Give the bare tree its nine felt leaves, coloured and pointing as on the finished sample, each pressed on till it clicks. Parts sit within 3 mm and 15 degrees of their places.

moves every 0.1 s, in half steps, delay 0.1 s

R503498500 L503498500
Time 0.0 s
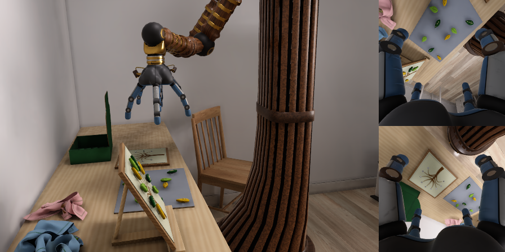C513 R464556646500600500508500400196t500390679i609500679m500609679r391500679e504491742 L472552539500600500492500600196t500610679i610500679m500390679r390500679e519490632

Ri503500499r497500499
Ri513500494r487500494
Ri523500489r477500489 L502500499
Ri526500486r474500486
Ri522500486r478500486
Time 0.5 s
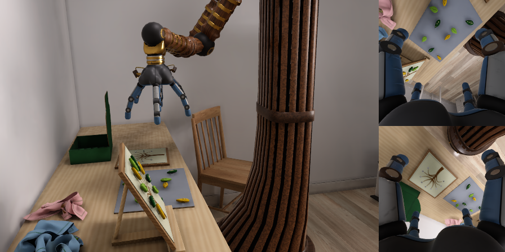C513 R464556646500600500508500400196t500390679i626500672m500609679r374500672e504491742 L472552539500600500492500600196t500610679i610500679m500390679r390500679e519490632

Ri515500488r485500488
hold
Ri505500496r495500496
Rt500501500
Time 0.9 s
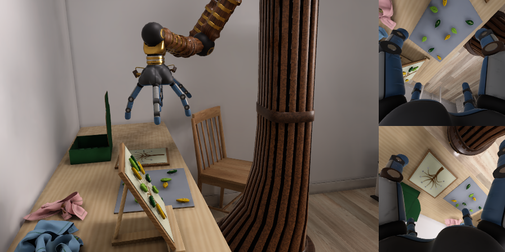C513 R464556646500600500508500400196t500390679i644500659m500609679r356500659e504491742 L472552539500600500492500600196t500610679i610500679m500390679r390500679e519490632

R505508509500502500500t500506500m500494500 L503494503
R508520522500506500500t500511500m500489500 L502488509
R514534541500510500500t500511500m500489500 L502480517
R519548558500514500500t500509500m500489500 L500472524
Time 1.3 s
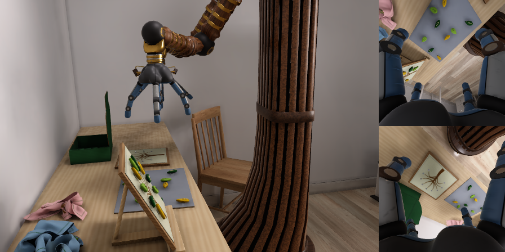C513 R465559650500600500505500400182t500399679i646500657m500601679r354500657e506491744 L472550540500600500492500600196t500610679i610500679m500390679r390500679e519489633

R521554567500516500500t500506500m500489500 L500466527
R521556570501516502500t500505500m500489500 L500466527
R522556568501516502500t500505500m500489500 L500468527e490478525
R521556567500518500500t500507500m500489500 L500468527e476462534
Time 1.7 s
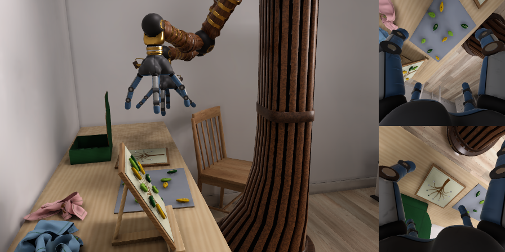C513 R469572665500600500492500400161t500408679i646500658m500588679r354500658e518493754 L471543547500600500492500600196t500610679i610500679m500390679r390500679e520487637

R517548557500516500500t500508500m500489500 L500472521e477462531
R514536544502510499500t500508500m500489500 L500480516
R510520523502506499500t500508500m500489500 L501488507500500500500
R505506506t500508500m500489500
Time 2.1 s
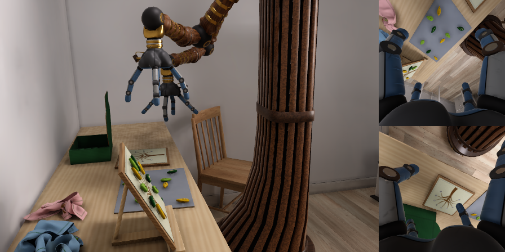C513 R472582676500600500482500402138t500417679i646500658m500575679r354500658e527493762 L471538552500600500492500600196t500610679i610500679m500390679r390500679e516481644

Rt500508500m500488500
Rt500508500m500488500
Rt500508500m500488500
Rt500510500m500487500
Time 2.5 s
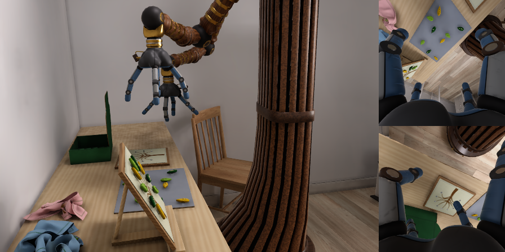C513 R473582677500600500482500402114t500427679i646500658m500561679r354500658e528493763 L471537551500600500492500600196t500610679i610500679m500390679r390500679e516480644

Rt500511500m500487500
R504498499t500512500m500487500 L504498499
Rt500512500m500487500
R503498497t500513500m500487500
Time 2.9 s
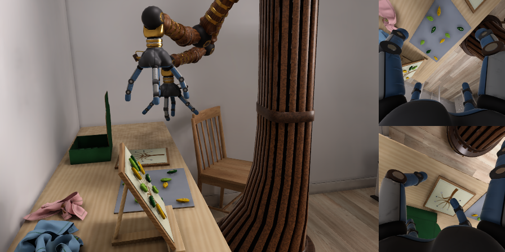C513 R473582677500600500482500402085t500441679i646500658m500546679r354500658e528493763 L471537552500600500492500600196t500610679i610500679m500390679r390500679e517480644

Rt500513499m500487499
Rt500513499m500488499 L503500497
Rt500513500m500494500
Rt500512500m500495500
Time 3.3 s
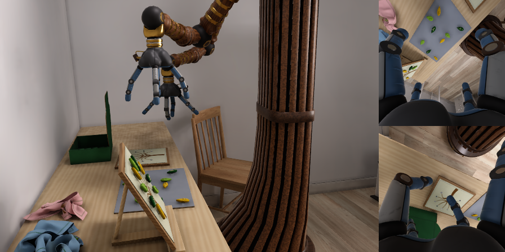C513 R473582677500600500482500402054t500457679i646500658m500531679r354500658e528493763 L471537551500600500492500600196t500610679i610500679m500390679r390500679e517480644

Rt500511500
Rt500503498m500493497
Rt500501500m500499500 B501504505
Rt500504500 B504512515
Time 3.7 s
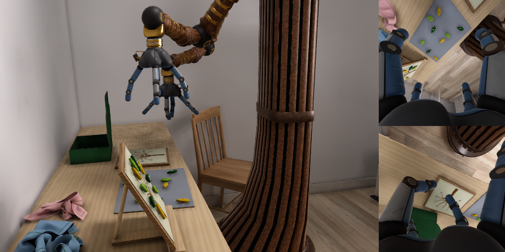C513 R473582677500600500482500402038t500468678i646500658m500526678r354500658e528493763 L471537551500600500492500600196t500610679i610500679m500390679r390500679e517480644

Rt500510497i498500502m500489495r502500502 B507523528
R501498489t500500501i499500501m500501500r501500501 B510534542
Rt500500501i500500499m500503501r500500499 B512543553
Ri501500499r499500499 B513550561
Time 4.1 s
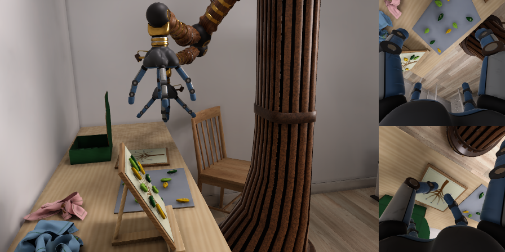C513 R468582653500600499492499400031t500472678i645500659m500522676r355500659e516493747 L479537528500600499482501598196t500610679i610500679m500390679r390500679e515481627

Ri502500498r498500498 B514555568
Ri504500496r496500496 B515557572
Ri503500497r497500497 B514558572
Ri503500497r497500497 B514557570
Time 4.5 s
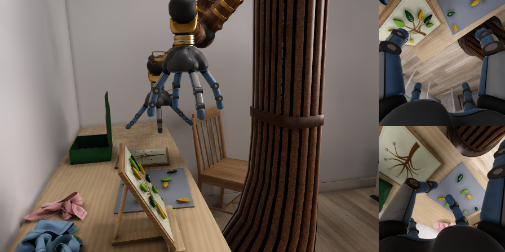C513 R466582601500600500513500401036t500472679i644500660m500528679r356500660e494493706 L503538481500600500461500592196t500610679i610500679m500390679r390500679e517481589

Ri504500496 B513553566
Ri504500496r496500496 B512547559
B511539550
B509530538
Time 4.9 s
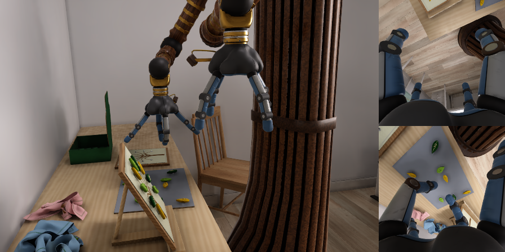C513 R475582555500600500532500405036t500472679i643500660m500528679r357500660e481493662 L534538444500600500444500583196t500610679i610500679m500390679r390500679e527480552

Ri503500497 B506520525
B503509512
hold
Ri503500497
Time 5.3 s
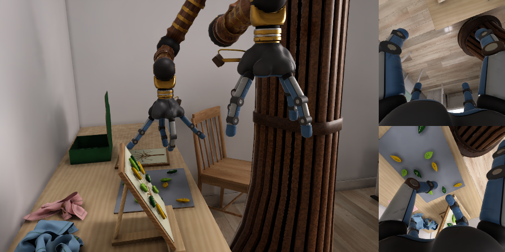C513 R479582540500600501538501408036t500472679i643500661m500528679r357500660e478493643 L546538434500600500439499579196t500610679i610500679m500390679r390500679e533480537

hold
hold
Ri503500497
hold
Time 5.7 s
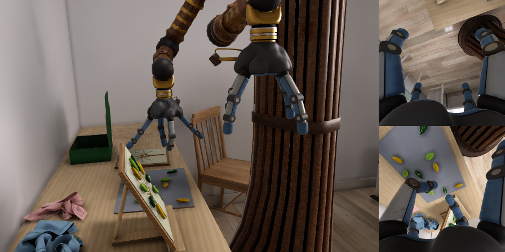C513 R478582541500600500538500408036t500472679i642500661m500528679r357500660e477493643 L545537435500600500439500579196t500610679i610500679m500390679r390500679e533480537

hold
Ri503500497
hold
R501500502t500502500i505500495m500499500r497500498
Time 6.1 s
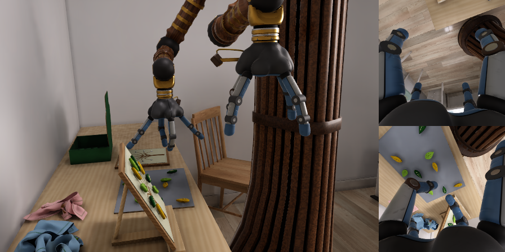C513 R479582541500600500538500408036t500472679i640500663m500528679r357500660e477493643 L545537435500600500439500579196t500610679i610500679m500390679r390500679e533480537

R500512506t500503499i505500495m500496499r498500498
R499530511500502500500t500501500i506500495m500499500r498500498
R499538514500520500500
R500538516500542500500i503500497
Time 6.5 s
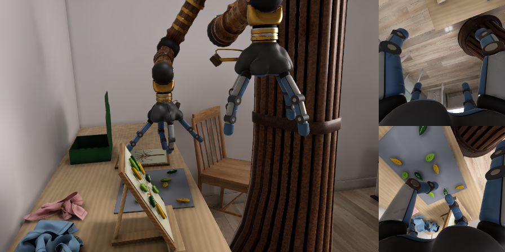C513 R478587543500600500536500407032t500474678i642500662m500526678r355500658e478493644 L545537435500600500439500579196t500610679i610500679m500390679r390500679e533480537

R500530516500558500500i503500497
R501520510498570501500
R499518508501574502500e574538497
R501518507501574502500e573536492
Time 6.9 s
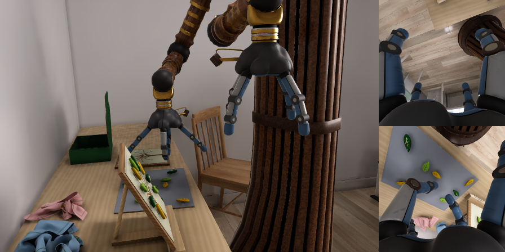C513 R477593545500600499488499401033t500474679i645500658m500526679r354500658e490499646 L545537435500600500439500579196t500610679i610500679m500390679r390500679e533480537

R500516506501574502500e566530490
R500516506501574502500e536516493
R501516507501574502500e506504498
R499516508500574500500e506502500
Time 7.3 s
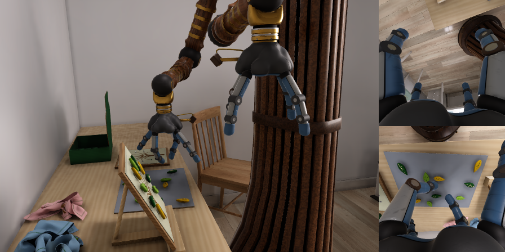C513 R477597547500600500435500424033t500474679i646500658m500526679r354500658e503505645 L545537435500600500439500579196t500610679i610500679m500390679r390500679e533480537

R499516508500574500500e506502500
R501516507500574500500e496498501
R501516507500574500500e490496501
R501518507500572500500e494498500
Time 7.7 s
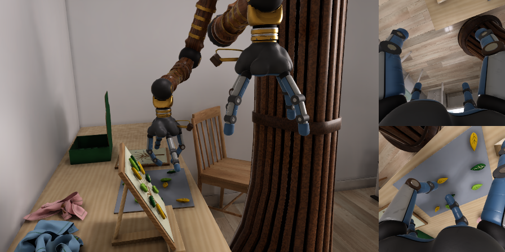C513 R476601549500600500404500472033t500474679i646500658m500526679r354500658e503505646 L545537435500600500439500579196t500610679i610500679m500390679r390500679e533480537

R502520509500550500500e493498501
R502518509498522501500e489494502
R500510506498506501500e490494501
Re495498497
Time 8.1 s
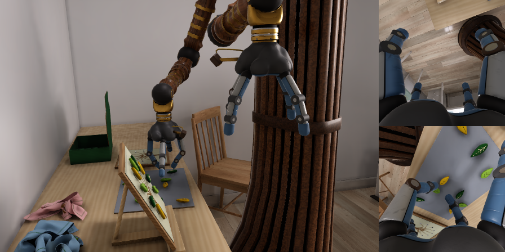C513 R476606550500600500400500504033t500474679i646500658m500526679r354500658e502504647 L545537435500600500439500579196t500610679i610500679m500390679r390500679e533480537

R501498502500500500500
R503498500
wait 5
R503498497
hold
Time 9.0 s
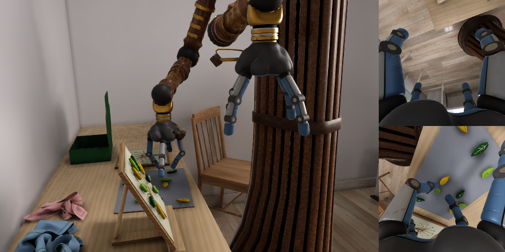C513 R476606551500600500400500504033t500474679i646500658m500526679r354500658e501504647 L545537435500600500439500579196t500610679i610500679m500390679r390500679e533480537

hold
R502508499
R502518499501498502500
R500526497
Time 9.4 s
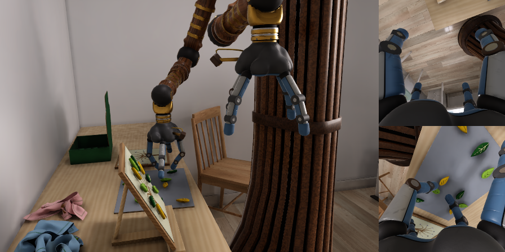C513 R476608550500600500400500504033t500474679i646500658m500526679r354500658e501504646 L545537435500600500439500579196t500610679i610500679m500390679r390500679e533480537

R499530496500498500500
R499534493500498500500
R498534494500498500500
R499532496
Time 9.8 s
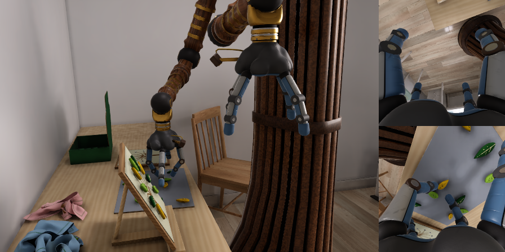C513 R475615549500600501400500502033t500474679i646500658m500526679r354500658e502505642 L545537435500600500439500579196t500610679i610500679m500390679r390500679e533480537

R502526499498498501500
R502520499
R501518502
R501512502
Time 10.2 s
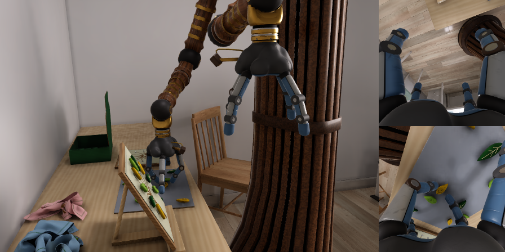C513 R474621549500600500400500501033t500474679i646500658m500526679r354500658e503507639 L545537435500600500439500579196t500610679i610500679m500390679r390500679e533480537

R502506499
hold
R503500500
hold
hold
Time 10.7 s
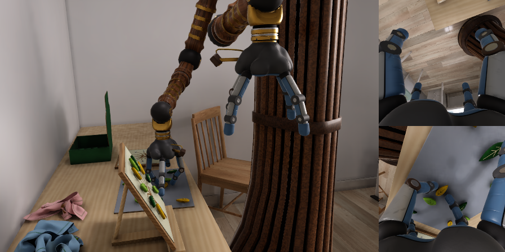C513 R474623549500600500400500501033t500474679i646500658m500526679r354500658e503507638 L545537435500600500439500579196t500610679i610500679m500390679r390500679e533480537

hold
R503500500
R503502500
R503504500
R503504500
R503504500
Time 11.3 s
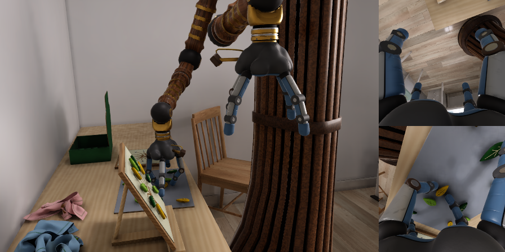C513 R474624549500600500400500501033t500474679i646500658m500526679r354500658e503507638 L545537435500600500439500579196t500610679i610500679m500390679r390500679e533480537

R503504500
R503504500
R502504499
R502504499
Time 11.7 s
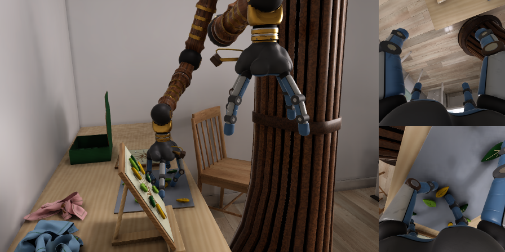C513 R474625549500600500400500501033t500474679i646500658m500526679r354500658e504507637 L545537435500600500439500579196t500610679i610500679m500390679r390500679e533480537

R503498500
hold
hold
hold
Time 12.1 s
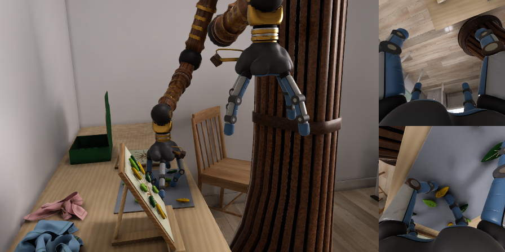C513 R474625549500600500400500501033t500474679i646500658m500526679r354500658e504507637 L545537435500600500439500579196t500610679i610500679m500390679r390500679e533480537

hold
hold
R502496499
hold
hold
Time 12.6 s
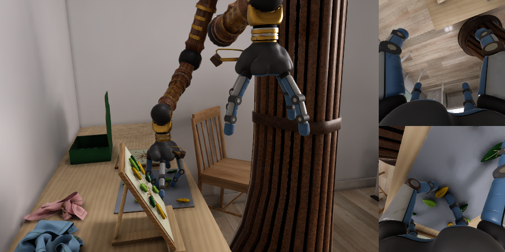C513 R474624549500600500400500501033t500474679i646500658m500526679r354500658e504507637 L545537435500600500439500579196t500610679i610500679m500390679r390500679e533480537

R503498500
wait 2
R503498500
Rt500503500m500498500
Rt500505500m500496500
Rm500495500
Rt500505500m500495500
Rt500505500m500495500
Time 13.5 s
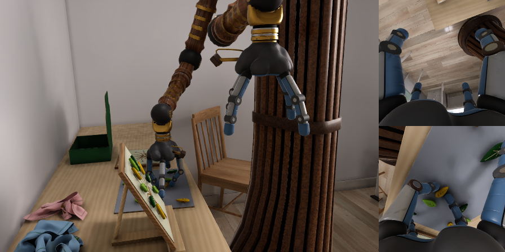C513 R474624549500600500400500501026t500478679i646500658m500523679r354500658e504507637 L545537435500600500439500579196t500610679i610500679m500390679r390500679e533480537

Rt500505500m500495500
Rt500505500m500495500
Rt500505500m500497500
Rt500502498i499500501m500496497r501500500
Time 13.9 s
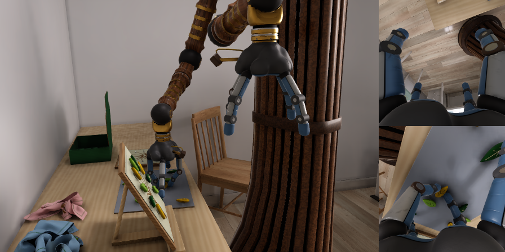C513 R474624549500600500400500501017t500483679i646500658m500519679r354500658e504507637 L545537435500600500439500579196t500610679i610500679m500390679r390500679e533480537

Rt500505496i494500505m500491494r505500504
Rt500507495i492500506m500487492r508500506
Ri492500506m500489494r508500506
Ri492500506r508500506
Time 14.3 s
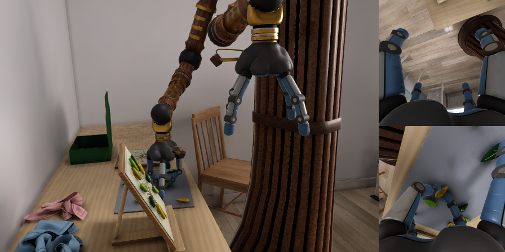C513 R474624549500600500400500501015t500483679i641500661m500517678r359500661e504507637 L545537435500600500439500579196t500610679i610500679m500390679r390500679e533480537

Ri492500506r508500505
Ri492500505m500490495r508500505
R503494500i492500505r508500505
R503478500t500508496i492500505r507500504
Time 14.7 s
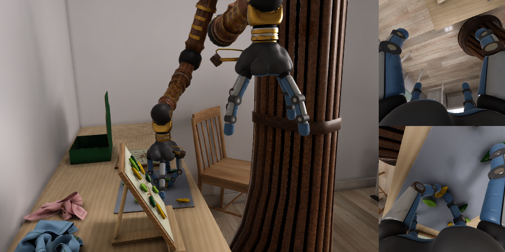C513 R474624549500600500400500501014t500483678i632500668m500517678r369500668e504507637 L545537435500600500439500579196t500610679i610500679m500390679r390500679e533480537

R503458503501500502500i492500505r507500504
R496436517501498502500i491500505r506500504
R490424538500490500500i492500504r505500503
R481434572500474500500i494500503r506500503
